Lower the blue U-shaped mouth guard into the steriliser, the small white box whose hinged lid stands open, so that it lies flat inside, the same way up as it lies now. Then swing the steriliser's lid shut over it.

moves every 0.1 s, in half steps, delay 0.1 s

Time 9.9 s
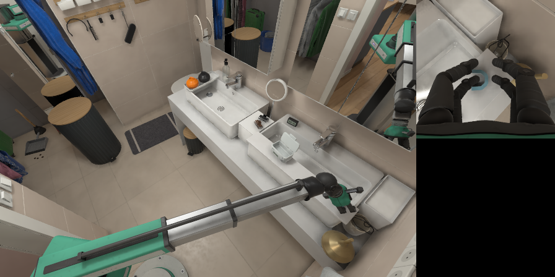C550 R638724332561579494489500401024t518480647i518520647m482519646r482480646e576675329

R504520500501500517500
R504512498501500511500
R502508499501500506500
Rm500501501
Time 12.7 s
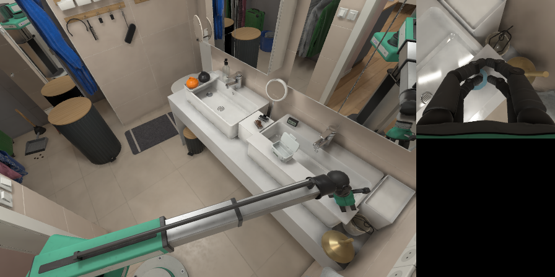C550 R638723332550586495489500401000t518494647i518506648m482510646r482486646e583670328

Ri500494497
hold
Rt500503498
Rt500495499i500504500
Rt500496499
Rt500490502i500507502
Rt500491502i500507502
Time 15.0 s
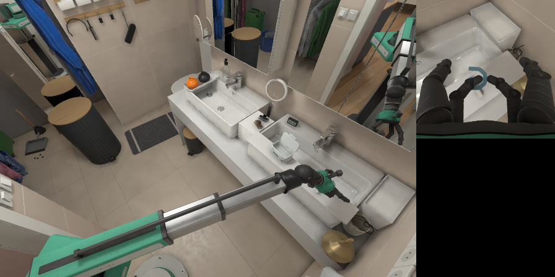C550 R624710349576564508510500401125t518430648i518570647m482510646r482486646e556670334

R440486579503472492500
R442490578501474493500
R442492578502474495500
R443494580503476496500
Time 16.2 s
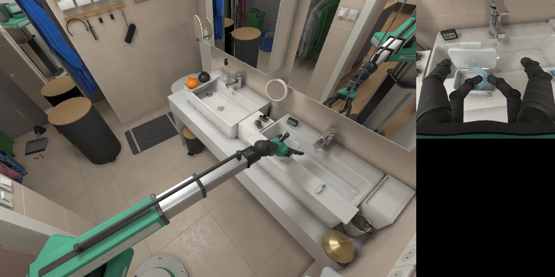C550 R588706402570557542552500415126t518429648i518572647m482510646r482486646e523670363

R490500529
R496500515
hold
hold
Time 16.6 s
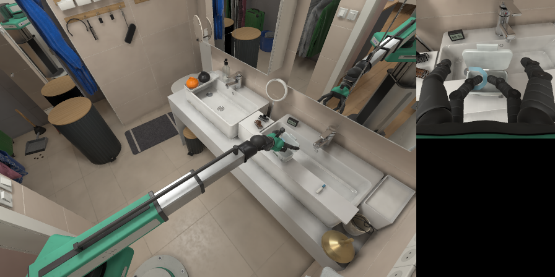C550 R585706410570557543552500415126t518429648i518572647m482510646r482486646e521670369

hold
hold
Rt500493498i500505499
hold
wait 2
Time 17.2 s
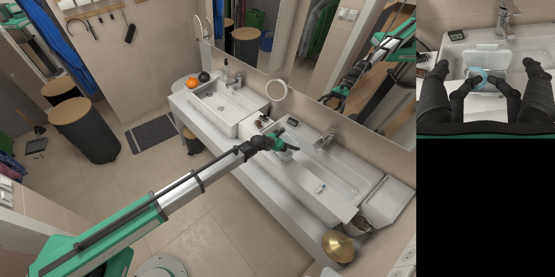C550 R585705410570557543552500415126t518424646i518576646m482510646r482486646e521670369

hold
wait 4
R510514502496500506500
R517528503491500513500
R516540506488500521500
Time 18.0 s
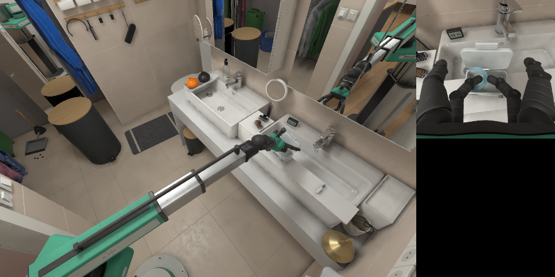C550 R585707410569559542552500415126t518422646i518577646m482510646r482486646e522670370

R510546506483500526500
R509544505483500526500
R506540504485500525500
R504532500486500522500
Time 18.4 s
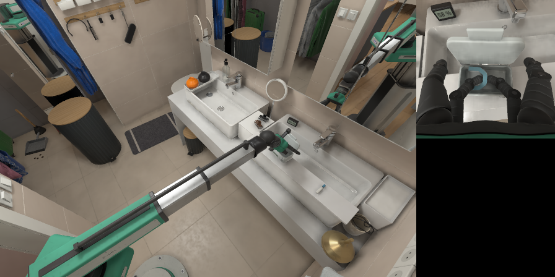C550 R588716411557575535552500415126t518422646i518577646m482510646r482486646e532670375

R504526503489500519500
R503520501492500515500
R503514501494500510500
hold
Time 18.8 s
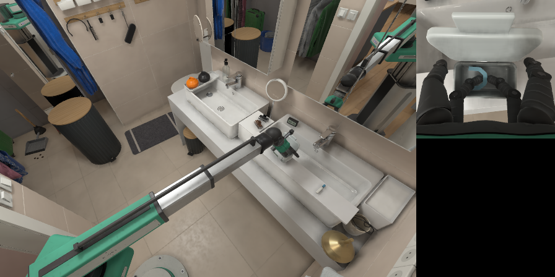C550 R588723411544585527552500415126t518422646i518577646m482510646r482486646e540670380

hold
R498500501500500500500
hold
Rm500509500r500496500
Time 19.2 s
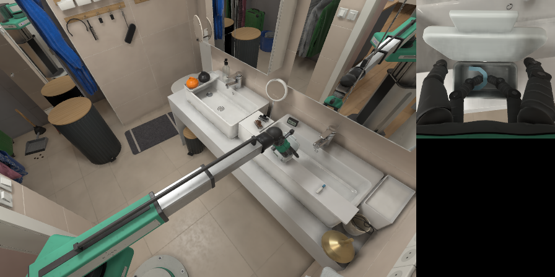C550 R588723411543586526552500415126t518422646i518577646m482510646r482486646e541670381

Rm500509499r500493500
Rm500509498r500490500
Rm500506500r500496500
Rm500501501r500501500
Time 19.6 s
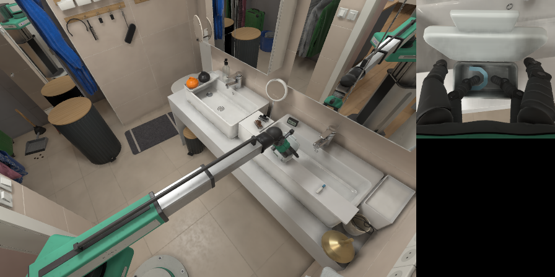C550 R588723411543586526552500415126t518422646i518577646m482518645r482479646e541670381

Rr500504500
hold
hold
Rm500499500
hold
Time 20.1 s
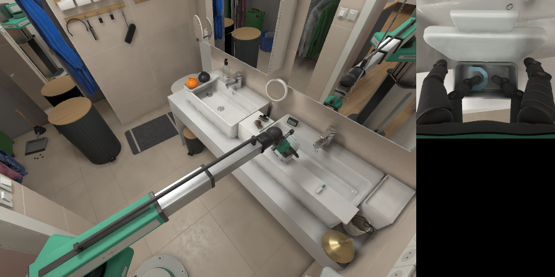C550 R588723411544586527552500415126t518422646i518577646m482518646r482483646e541670381

Rm500499501
Rm500500501
Rr500499501
hold
R499490498505500491500
R496476497511500481500
R494464496517500474500
R494456496519500471500
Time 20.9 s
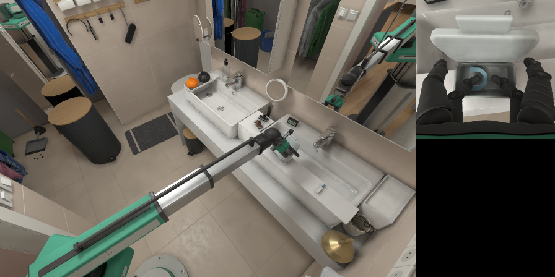C550 R588721411549582530552500415126t518422646i518577646m482518647r482482647e537670379

R495450498519502469500
R498446501519504469500
R504442505519506469500
R508440507519506469500
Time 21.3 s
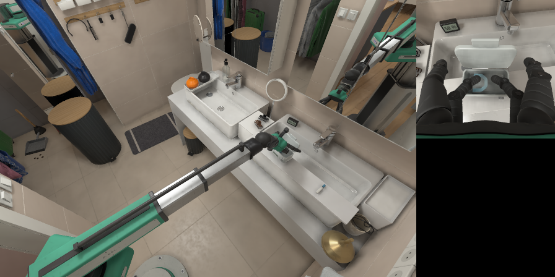C550 R588709411566564539551500414126t518422646i518577646m482518647r482482647e526670373

R516438510518504467500
R525438515517502470500
R537454522514500478500
R546472527507500488500
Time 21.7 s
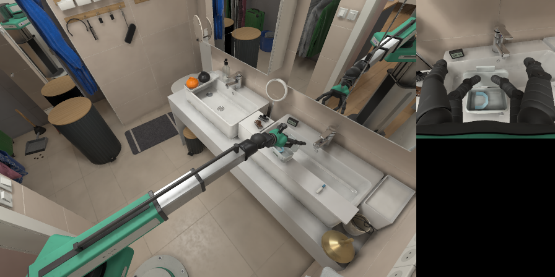C550 R591697413579544543548500412126t518422646i518577646m482518647r482482647e522670372

R544500523499500498500
R535522519494500510500
R520530510492500515500
R503530501492500515500
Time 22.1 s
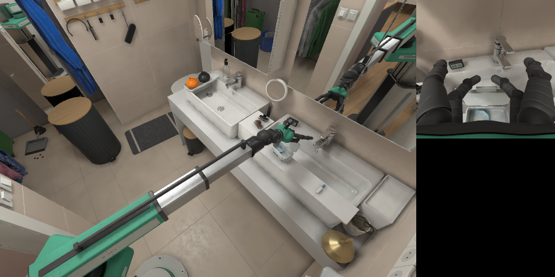C550 R600694418581538544548500412126t518422646i518577646m482518647r482482647e531670377

R485516492
R473500484500500500500
R461494479503500496500
R455494475
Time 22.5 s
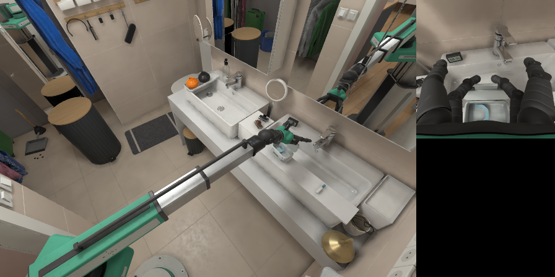C550 R598698417578546543548500412126t518422646i518577646m482518647r482482647e530670376

R452502474500500500500
R453514476496500506500
R459528479493500512500
R470540483489500519500
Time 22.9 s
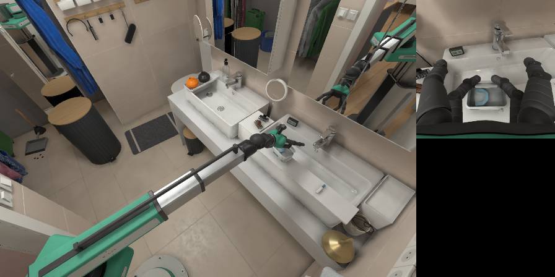C550 R589698412578546543548500412126t518422646i518577646m482518647r482482647e520670371

R482546491487500524500
R494544496487500524500
R499534498491500518500
R499520498494500512500
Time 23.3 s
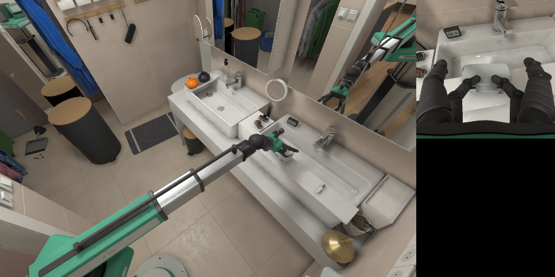C550 R583707409570560539548500412126t518422646i518577646m482518647r482482647e520670371

R498510501
hold
hold
hold
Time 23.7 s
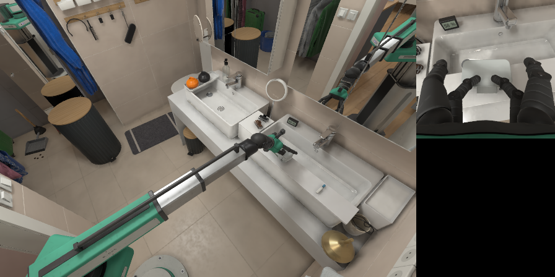C550 R583711409565566536548500412126t518422646i518577646m482518647r482482647e522670372

R489486492503500492500t500514501i500487501m500545500r500455500
R474472483508500483500t500505501i500495501m500554500r500446500
R451462470512500479500t500499500i500501500m500546498r500454497
R435460460512500479500
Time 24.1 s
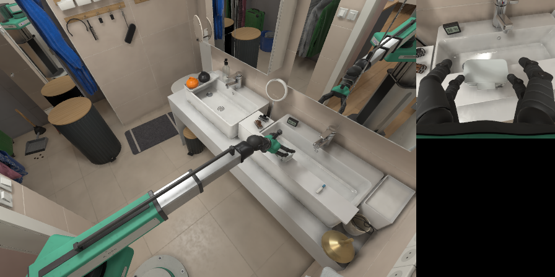C550 R579707406571559538548500412124t518430647i518570647m482561649r482439650e517670369

R425466454510500484500t500498500m500507498
R424474452507500488500
R431484457r500499500
R441492464501500497500
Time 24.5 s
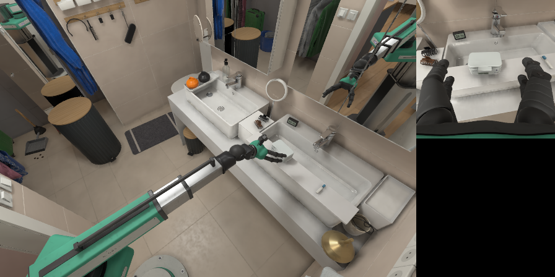C550 R563700396577548542548500412126t518426647i518574647m482573647r482427646e497671357

R459496475501500497500
R474500483
hold
hold
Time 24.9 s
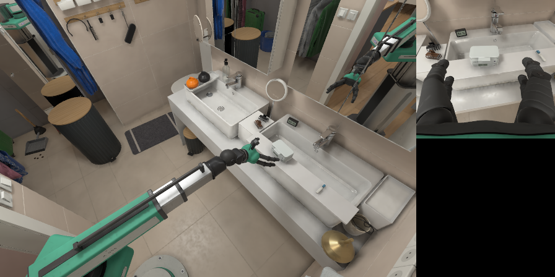C550 R554699391577547542548500412126t518426647i518574647m482574647r482426647e487670351

R500500500
hold
hold
hold
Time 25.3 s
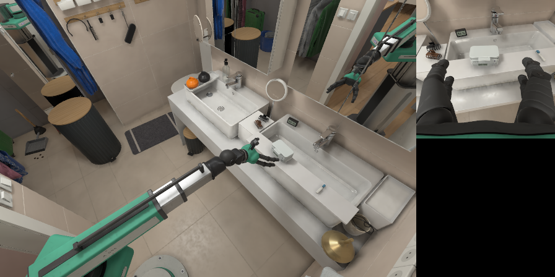C550 R554699391577547542548500412126t518426647i518574647m482574647r482426647e486670350

hold
hold
hold
hold
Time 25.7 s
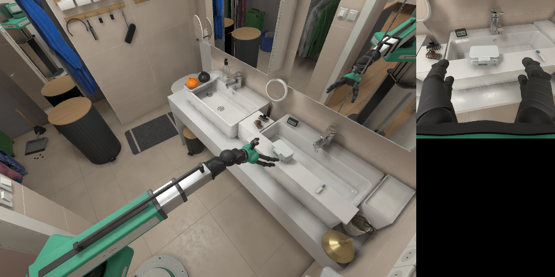C550 R554699391577547542548500412126t518426647i518574647m482574647r482426647e486670350

hold
hold
hold
hold
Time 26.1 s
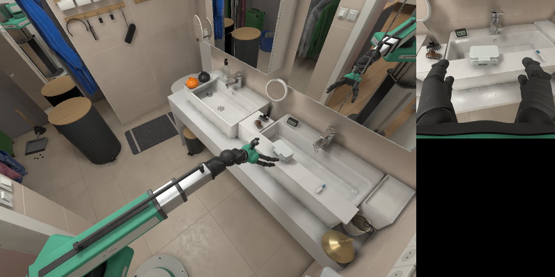C550 R554699391577547542548500412126t518426647i518574647m482574647r482426647e486670350

done
